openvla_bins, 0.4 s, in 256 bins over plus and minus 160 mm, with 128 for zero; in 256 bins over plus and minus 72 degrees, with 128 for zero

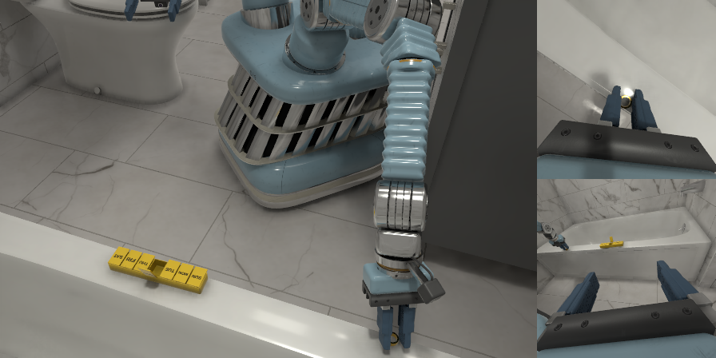R -282 -394 1124, -8 85 -52, -100 -4 8, 94. L 200 251 748, 4 96 29, -100 6 -6, 21. Camera 712, 0 -74 -68

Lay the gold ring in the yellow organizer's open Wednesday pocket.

128 128 128 128 128 128 255 118 112 118 128 130 130 40
